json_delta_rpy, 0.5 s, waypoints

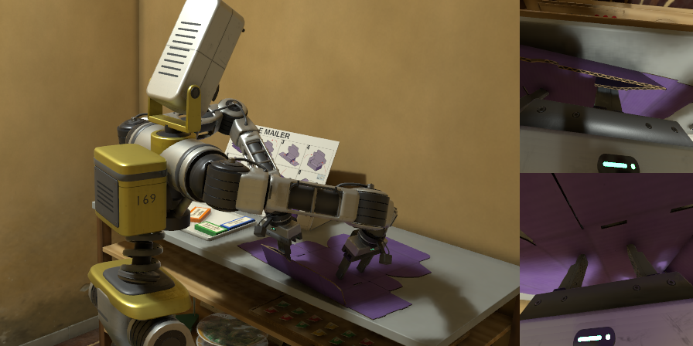R 513 -116 18, -3 43 -90, -100 -7 0, 69. L 383 3 32, 24 1 -97, -7 100 0, 0. Base. Camera -667 -1367 768, 55 79 -28, 83 -56 5

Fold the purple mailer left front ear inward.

{"right": {"position": {"x": -1.9, "y": -0.5, "z": -12.0}, "rotation": {"roll": -0.5, "pitch": 0.0, "yaw": 0.4}}, "left": {"position": {"x": 23.3, "y": 63.1, "z": 5.1}, "rotation": {"roll": 0.0, "pitch": 1.2, "yaw": 0.0}}}
